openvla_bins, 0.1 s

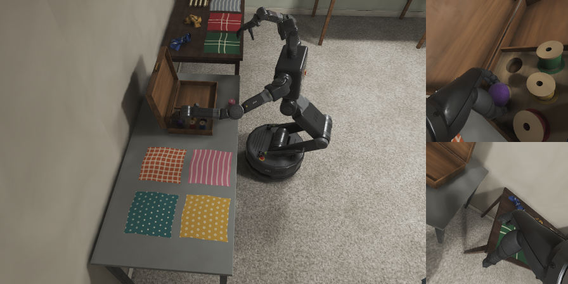R 250 -801 2282, 1 63 78, -99 -13 12, 96, tips 15 -12 123, 21 106 124, 4 106 125, -13 107 122, -28 104 102. L -224 -128 2013, 1 62 79, 71 55 -44, 56, tips 14 -10 124, 24 -82 125, 6 -81 125, -10 -43 56, -22 -42 51. Base. Camera 2336, -2 -62 -78

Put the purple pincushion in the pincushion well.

128 128 128 128 128 128 255 128 128 128 128 128 128 128 128 128 128 128 128 128 128 128 128 128 128 128 128 128 154 128 130 128 128 127 128 128 127 128 128 128 128 128 128 128 128 128 128
